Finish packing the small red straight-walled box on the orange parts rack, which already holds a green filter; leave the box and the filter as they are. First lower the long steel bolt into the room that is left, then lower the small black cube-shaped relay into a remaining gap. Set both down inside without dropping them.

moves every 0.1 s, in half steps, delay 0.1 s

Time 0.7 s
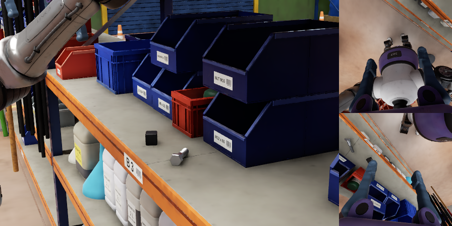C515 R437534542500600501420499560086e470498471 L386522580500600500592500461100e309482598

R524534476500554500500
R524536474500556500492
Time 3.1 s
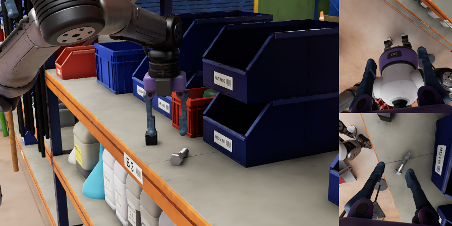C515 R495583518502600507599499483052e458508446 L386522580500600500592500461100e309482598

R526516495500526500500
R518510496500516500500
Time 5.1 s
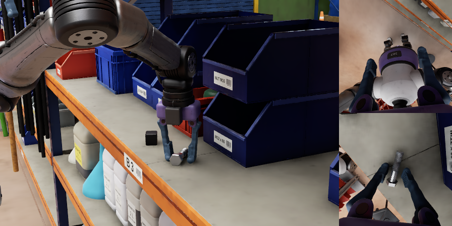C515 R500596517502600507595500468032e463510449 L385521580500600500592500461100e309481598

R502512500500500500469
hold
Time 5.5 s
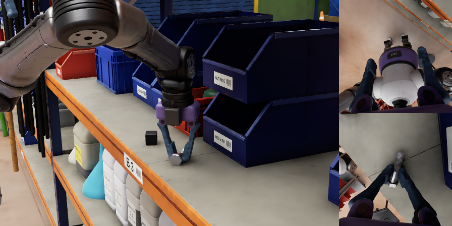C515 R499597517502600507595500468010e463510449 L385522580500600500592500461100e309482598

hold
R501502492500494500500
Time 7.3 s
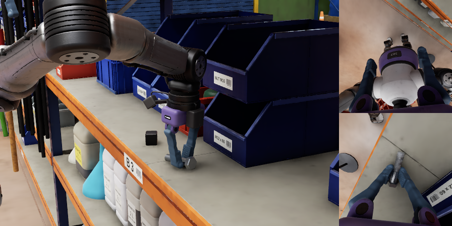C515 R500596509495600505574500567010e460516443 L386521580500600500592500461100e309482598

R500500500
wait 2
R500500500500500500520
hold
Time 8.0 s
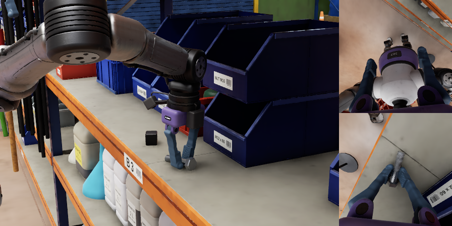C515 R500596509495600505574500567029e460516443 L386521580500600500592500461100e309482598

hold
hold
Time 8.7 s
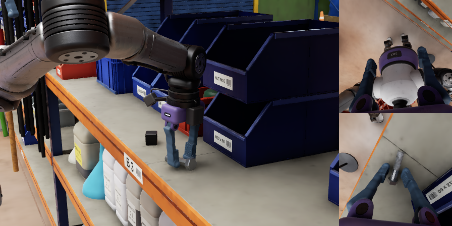C515 R500593509496600504574500567030e459515442 L386522580500600500592500461100e309482598

R495470507482500484500
R491474509476500478514
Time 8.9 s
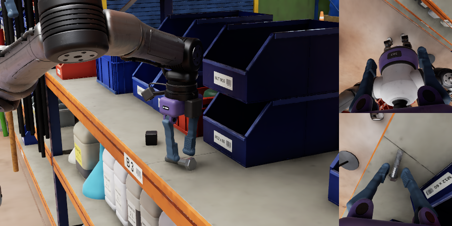C515 R499590509501600499574500567030e460513444 L386522580500600500592500461100e309482598

R489478513469500473500
R487480513465500467504
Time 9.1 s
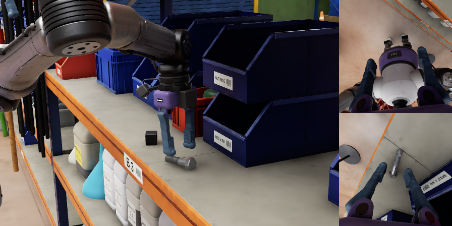C515 R498587510510599489574500567044e462510447 L386521580500600500592500461100e309482598

R487484515460500466500
R487484515460500466500
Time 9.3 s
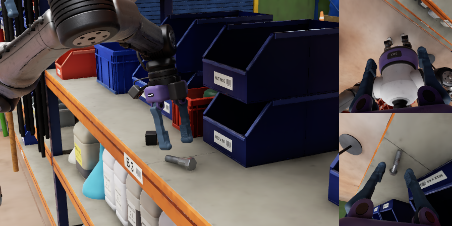C515 R497585512523594475574500568048e466508454 L386521580500600500592500461100e309482597

R487486515460500466500
R489486511465500467500
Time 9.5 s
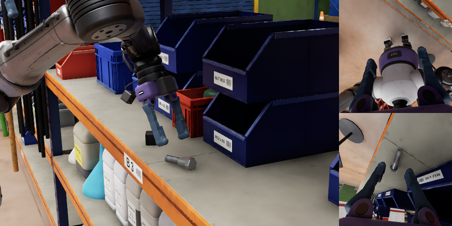C515 R495583514535585461574500568048e473509462 L386522580500600500592500461100e309482597

R491490509473500474500e534498565
R493492507482500484500e516480557
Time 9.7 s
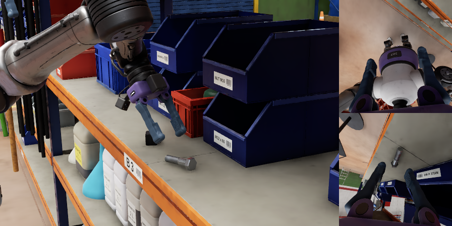C515 R494582515545575452574500568048e477510470 L386522580500600500592500461100e309482597

R495494507489500489500e506478544
R496498504493500495500e501482530
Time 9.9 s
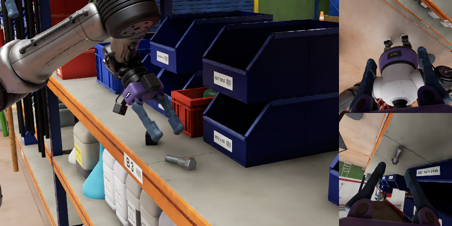C515 R493581516549569447574500568048e478507475 L386521580500600500592500461100e309482597

R500500500496500498500e496482518
Re493484513
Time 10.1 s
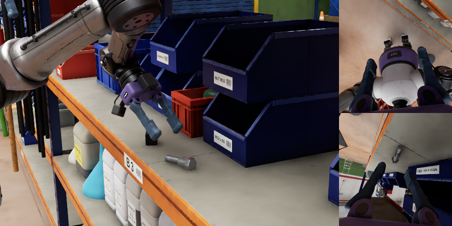C515 R493581516550567446574500568048e477505477 L386522580500600500592500461100e309482598

R500500500500500500500
hold
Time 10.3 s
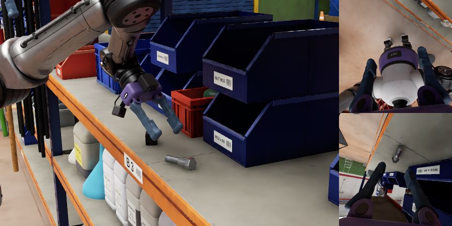C515 R493581516550567445574500568048e477504478 L386522580500600500592500461100e309482598

hold
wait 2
R500508500e501496506
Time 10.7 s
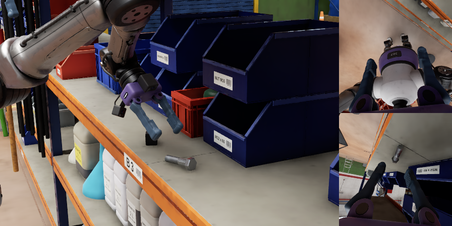C515 R493581516550567445574500568048e477504478 L386522580500600500592500461100e309482598

R502518498500500500494e499492514
R504530496e498488524
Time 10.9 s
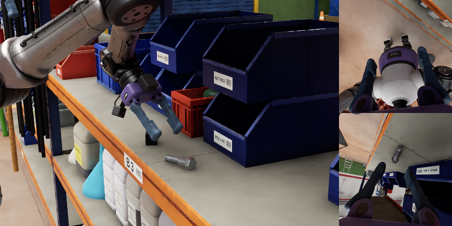C515 R493582516550567445574500568048e477503479 L386521580500600500592500461100e309482598

R506538495500502500488e501488530
R506538495e507500525
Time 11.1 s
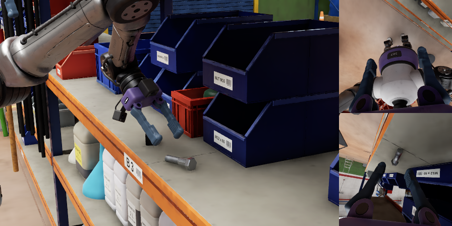C515 R494586516550567445574500567042e477502483 L386522580500600500592500461100e309482598

R504536498500500500496
R504532498
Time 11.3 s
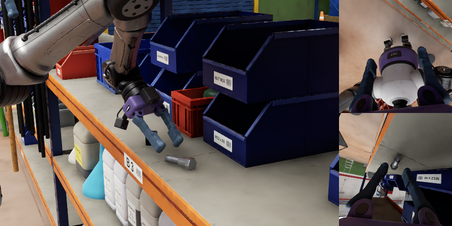C515 R494590515550567445574500567032e478503485 L386522580500600500592500461100e309482598

R504524498
R502516498
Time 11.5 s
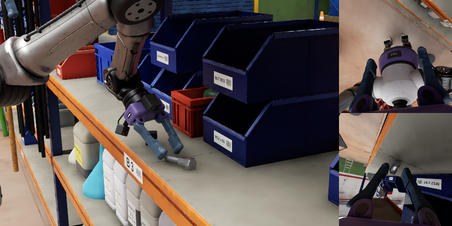C515 R495593515550567445574500567032e480505485 L386522580500600500592500461100e309482598

R500510500
R500506500
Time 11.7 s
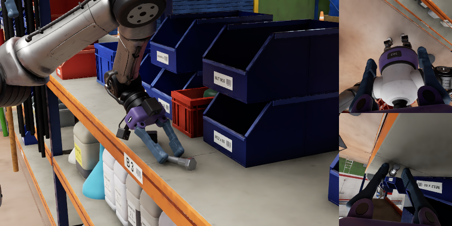C515 R495595515550567445574500567032e480506486 L386521580500600500592500461100e309482598

hold
R500504500502500500490
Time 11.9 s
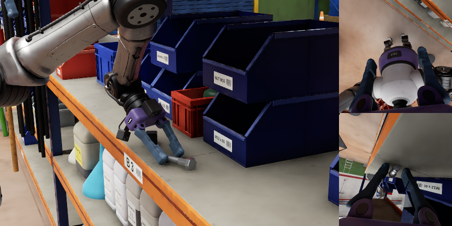C515 R495595515550567445574500567032e480506486 L386521580500600500592500461100e309482598

R500504500500500500490
R500504500500500502468
hold
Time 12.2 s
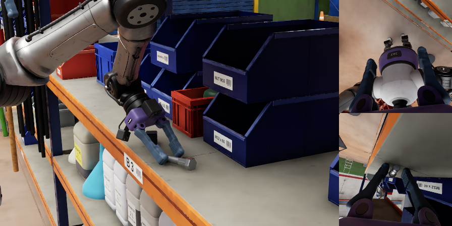C515 R495595515550566445574500567026e480506486 L386522580500600500592500461100e309482598

hold
hold
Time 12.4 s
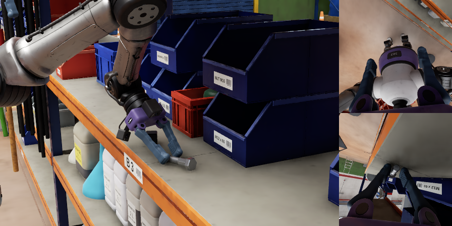C515 R495595515550567445574500567017e480506486 L386522580500600500592500461100e309482598

hold
hold
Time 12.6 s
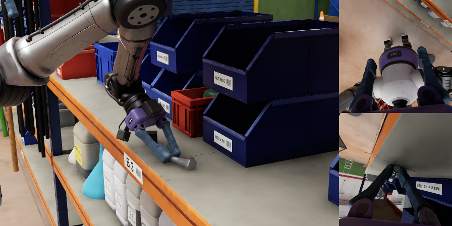C515 R495595515550567445574500567010e480506486 L386522580500600500592500461100e309482598

hold
hold
R500494500502500500500
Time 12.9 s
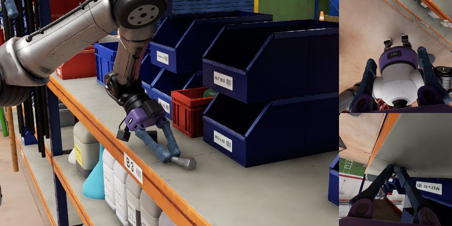C515 R495595515550567445574500567010e480506486 L386522580500600500592500461100e309482598

R500484500504502498500
R500472504512504495500
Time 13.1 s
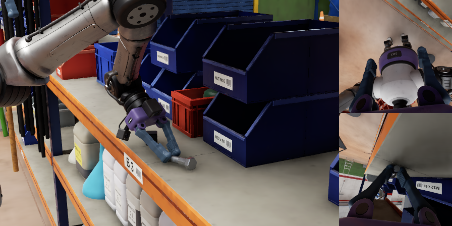C515 R495594515550568446574499567010e479505484 L386522580500600500592500461100e309482598

R501464508520506494500
R501458514529508491500
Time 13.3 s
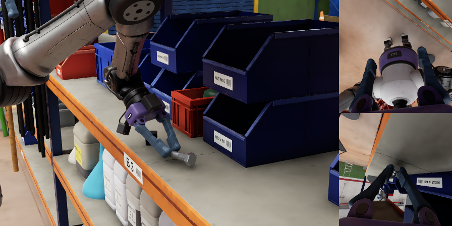C515 R495590516550571450576492565010e477502480 L386522580500600500592500461100e309482598

R500454518537510488500
R500452522543514486500
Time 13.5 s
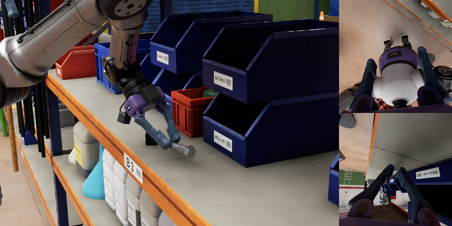C515 R495585518551575459578480560010e472500473 L386522580500600500592500461100e309482598

R501452526547520487500
R501454532549524487500
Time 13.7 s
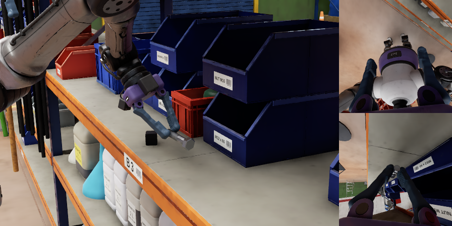C515 R495580521552579469580466549010e468499467 L386522580500600500592500461100e309482598

R502456540549526487500
R500458544547530489500
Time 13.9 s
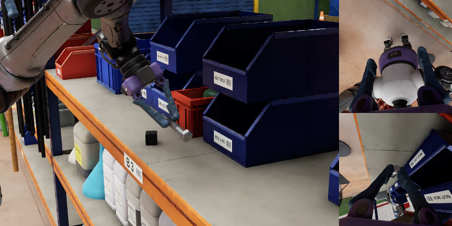C515 R495575525554582479583454533010e466500462 L386522580500600500592500461100e309482598

R499458548545532492500
R497460553546534494500
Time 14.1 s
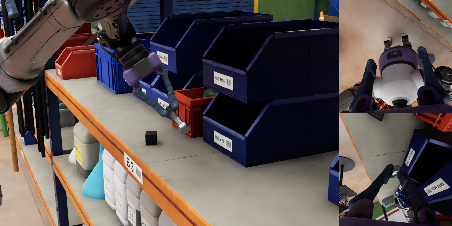C515 R495570530554583487584448513010e466501461 L386522580500600500592500461100e309482598

R497462555546536496500e506504503
R497462553546536496500
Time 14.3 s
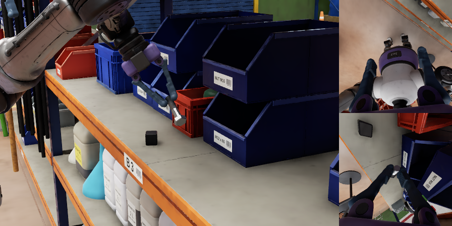C515 R495566536554584494584446492010e467502461 L386522580500600500592500461100e309482598

R497460553544536498500
R497460555544536500500
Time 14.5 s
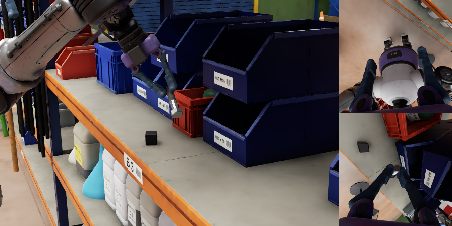C515 R494561542554584501581448471010e468502462 L386521580500600500592500461100e309482597

R499460554546536502500
R499462554547534503500
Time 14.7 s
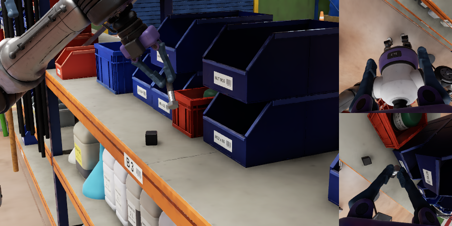C515 R494557548554584508576456452010e469502464 L386522580500600500592500461100e309482597

R503466556547534503500
R520474558547532505500
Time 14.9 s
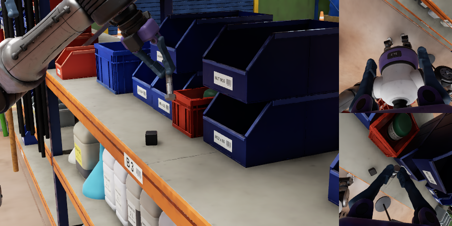C515 R494553554555582516569467435010e470502466 L386521580500600500592500461100e309482597

R534482561547528507500
R546490562547524509500
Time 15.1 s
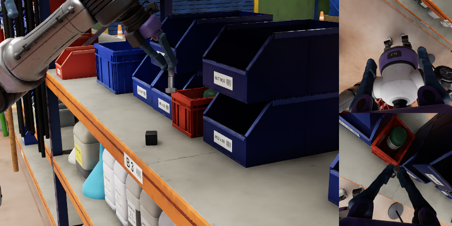C515 R498551561554580524561482423010e472504468 L386522580500600500592500461100e309482597

R552496559545520508500
R547500550537516506500
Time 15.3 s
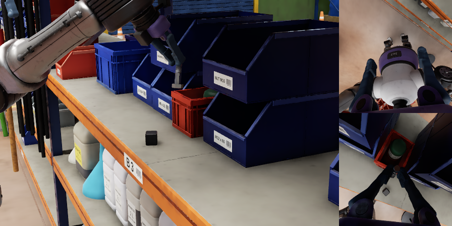C515 R504551568554578534555498417010e475507469 L386522580500600500592500461100e309482597

R538502538529510505500
R529502525520506504500
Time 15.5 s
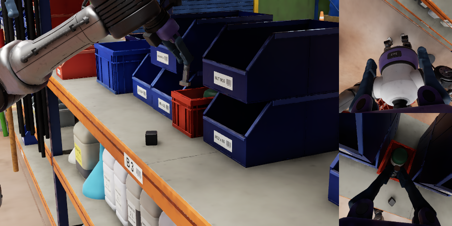C515 R508551572553575540551509415010e477510470 L386522580500600500592500461100e309482597

R519502514512504503500
R509500507506502499500
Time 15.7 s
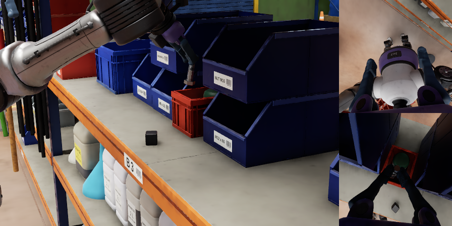C515 R511551574553573543550514414010e479512471 L386522580500600500592500461100e309482598

R503498506
R500498502502500500500
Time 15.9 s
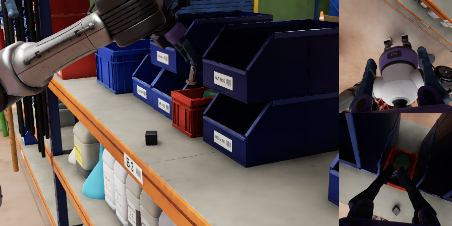C515 R511551575553573543550515414010e479512471 L386522580500600500592500461100e309482598

hold
hold
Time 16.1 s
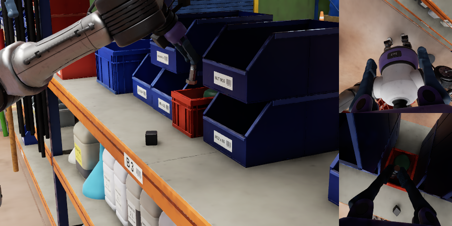C515 R511551575553573544549515414010e479513471 L386522580500600500592500461100e309482598

hold
hold
R500508500
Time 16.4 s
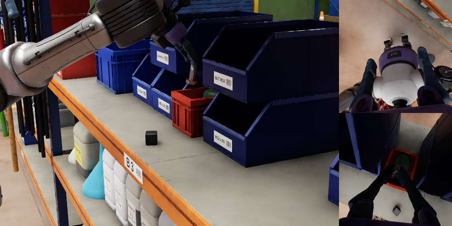C515 R511551575553573544550515414010e479513471 L386522580500600500592500461100e309482597

R500520500
R498532502498502500500
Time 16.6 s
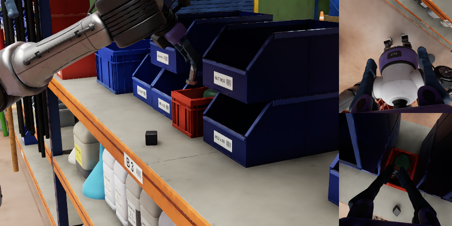C515 R511552575553572544549515414010e479513471 L386522580500600500592500461100e309482597

R498542502
R500548504
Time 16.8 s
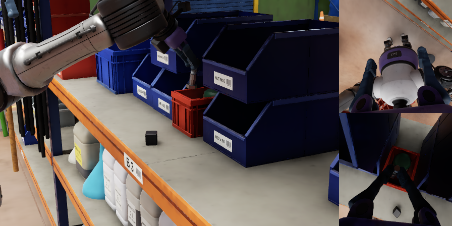C515 R511556575554573543549514414010e480514472 L386522580500600500592500461100e309482597

R502552504
R502550504e509512509
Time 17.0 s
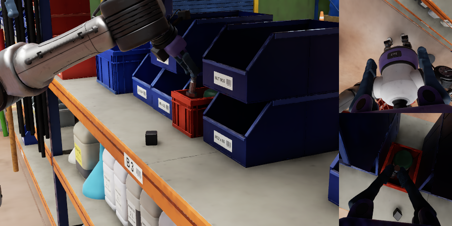C515 R511562576554573543549514414010e481517472 L386522580500600500592500461100e309482597

R503548506
R501544506
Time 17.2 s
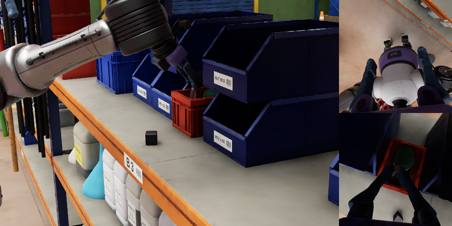C515 R512568576554573542549514414010e482518473 L386521580500600500592500461100e309482598

R501540506
R501534506
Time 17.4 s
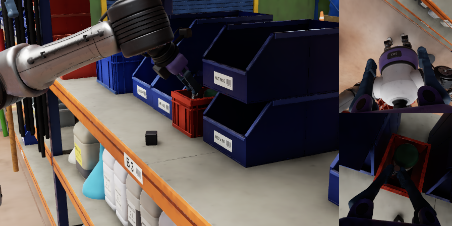C515 R512573577554573542549514414010e484520475 L386522580500600500592500461100e309482598

R500528504
R500520504
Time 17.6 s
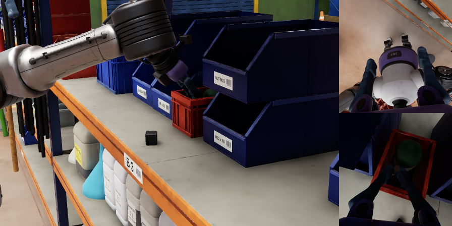C515 R512576577554573542549514414010e485521475 L386522580500600500592500461100e309482598

R500516502
R500512502
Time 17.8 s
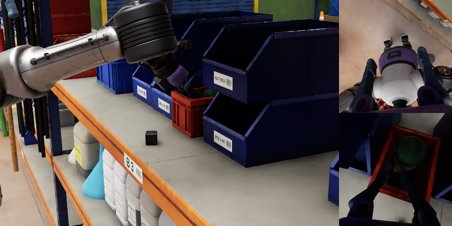C515 R512579578554573543549514414010e485522476 L386522580500600500592500461100e309482598

R500508502
hold
